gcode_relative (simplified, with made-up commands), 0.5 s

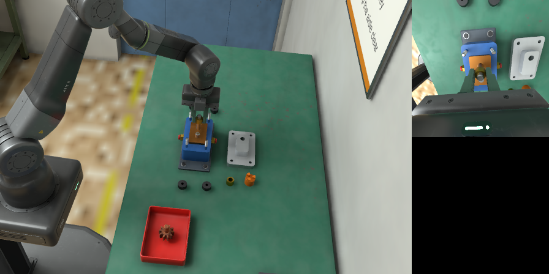R 497 312 114, 0 0 -100, 100 6 0, 23. Base. Camera 591 -696 1175, -4 66 -75, 99 14 6

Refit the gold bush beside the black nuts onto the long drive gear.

G91 G1 X-0.2 Y-0.2 Z-11.9 A0.0 B0.0 C0.0 S0.5
